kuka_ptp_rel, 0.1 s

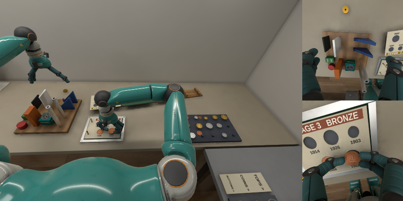R joints 121 40 -79 111 -84 86 18, 402 18 17, -1 -2 -100, -18 -98 2, 29, tips 0 -25 130, 12 21 131, -12 21 131. L joints 133 72 -87 63 -74 103 -69, 608 351 189, 0 0 -100, 0 -100 0, 126, tips 0 88 137, 12 -87 138, -12 -87 138. Torso joints 354. Base. Camera -30 -130 651, 72 -8 -68, -6 -100 6

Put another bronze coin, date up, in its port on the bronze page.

R: PTP_REL {A1 -0.18, A2 -0.05, A3 -0.13, A4 0.03, A5 -0.24, A6 -0.13, A7 0.04}
R: GRIP(14.3)
